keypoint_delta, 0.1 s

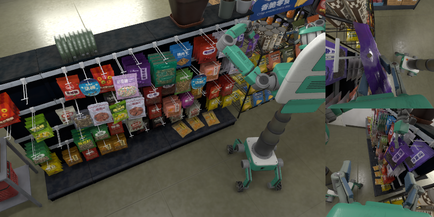R 1014 1046 1627, -90 43 -11, -12 0 99, 116. L 755 1125 1711, 54 82 20, 52 -14 -84, 2. Base. Camera 2389, -1 76 65, 100 2 0

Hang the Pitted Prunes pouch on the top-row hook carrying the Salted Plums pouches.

R500500500500500499500500499 L497506505497500508502498500 B500500500
